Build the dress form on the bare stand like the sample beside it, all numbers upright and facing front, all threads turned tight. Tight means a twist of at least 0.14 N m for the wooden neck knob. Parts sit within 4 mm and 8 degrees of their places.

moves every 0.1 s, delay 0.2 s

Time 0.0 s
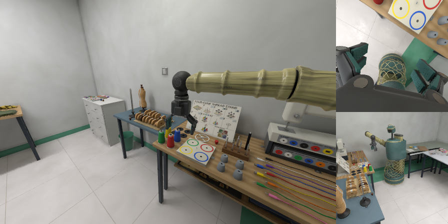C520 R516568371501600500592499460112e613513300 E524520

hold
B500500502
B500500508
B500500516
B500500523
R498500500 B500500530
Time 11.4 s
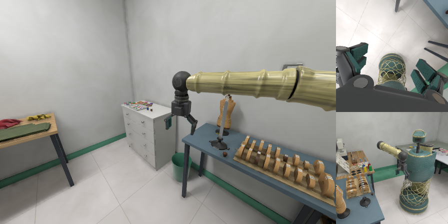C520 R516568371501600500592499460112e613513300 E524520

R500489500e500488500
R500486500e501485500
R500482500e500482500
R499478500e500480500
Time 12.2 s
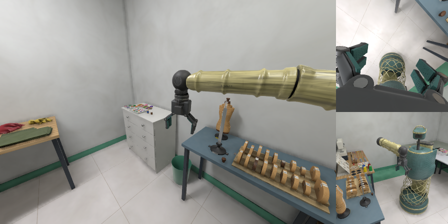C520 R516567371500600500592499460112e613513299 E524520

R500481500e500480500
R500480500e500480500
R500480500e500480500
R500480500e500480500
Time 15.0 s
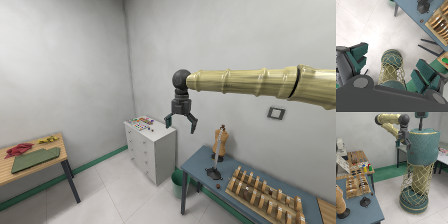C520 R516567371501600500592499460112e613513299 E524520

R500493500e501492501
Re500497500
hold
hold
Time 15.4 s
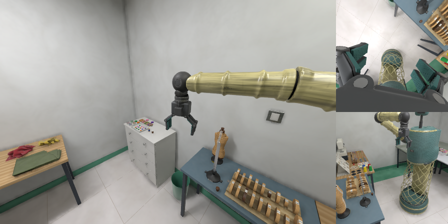C520 R516569371501600500592499460112e613513300 E524520

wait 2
E499501
E484510
E455527
E422546
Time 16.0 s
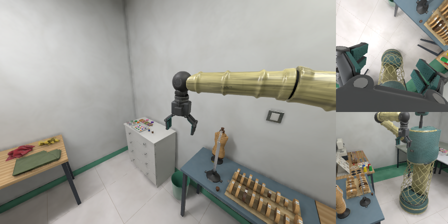C520 R516568371501600500592499461112e613513300 E524520

E399560
E394563
E409554
E441535
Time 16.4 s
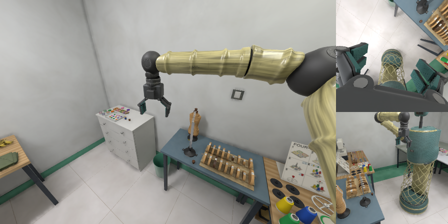C531 R468564368501600500600499493112e583508332 E505531

hold
hold
hold
hold
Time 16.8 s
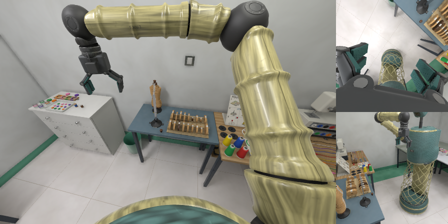C540 R433560356501600500598499518112e553505350 E490540

hold
hold
R507504507500500500460
R516508515500501500460
R529514525500502500460
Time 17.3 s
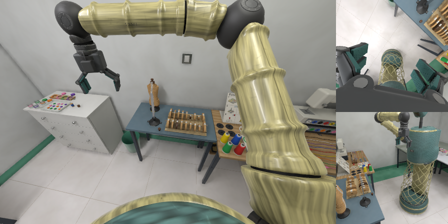C540 R434561357501600500598499519108e554505351 E490540

R539519534500504500460
R544521538500506500460
R546521539500508500500
R547522539500511500500
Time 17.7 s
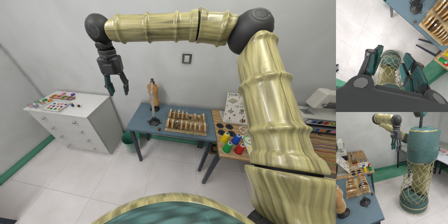C540 R451570373500600500599500511029e568511354 E490540

R546521539500512500500
R546522539500512500500
R547523539500511500500
R547524538501509499500
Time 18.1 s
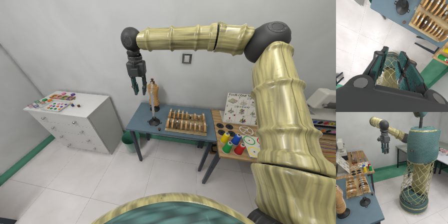C540 R469578388500600499600500496029e585518355 E490540

R546524537501508499500
R545526537500506500500
R544528536500504500500
R544530536501503499500
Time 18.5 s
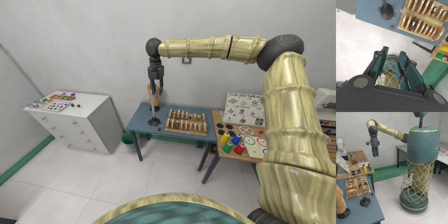C540 R490589405500600499599500484029e599527355 E490540

R542533536
R539536533
R538540532501499500500
R535544531
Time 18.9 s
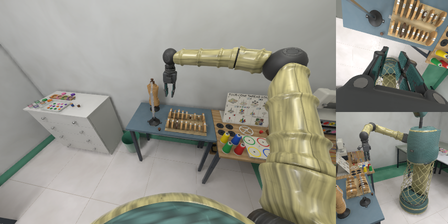C540 R509604421500600499598500481029e608536355 E490540

R531548528501498500500
R526552525
R520556522
R514559518
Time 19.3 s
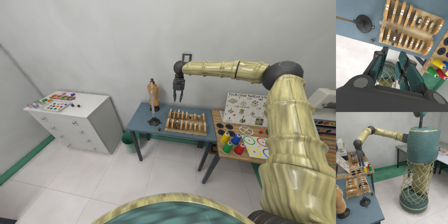C540 R523626434499600500599501483029e613548356 E490540

R508560514
R502560509
R497556506
R495542503
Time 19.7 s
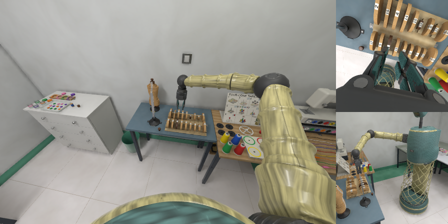C540 R527652441500600499599500483029e610560360 E490540

R495527501
R496512500
R498503499500499500500
hold
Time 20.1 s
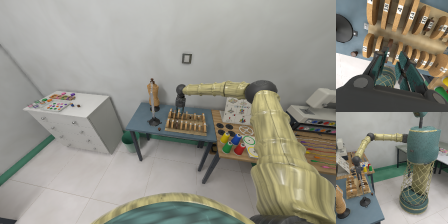C540 R526666442500600500599500483029e607567362 E490540

hold
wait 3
R499498499
hold
R499499500
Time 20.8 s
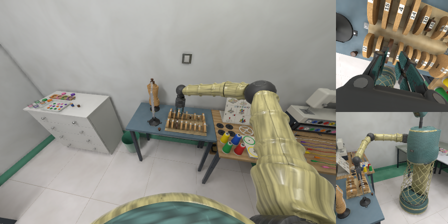C540 R526666442500600500599500484029e607567362 E490540

R499500500
hold
R498502497
R495505493
R493512491
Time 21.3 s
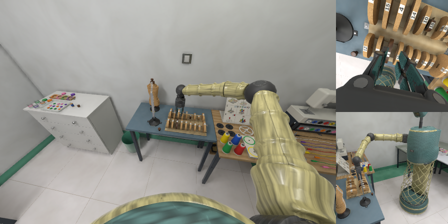C540 R526666442499600500599500484029e607567362 E490540

R493522492
R495529494
R497530496
R498528498
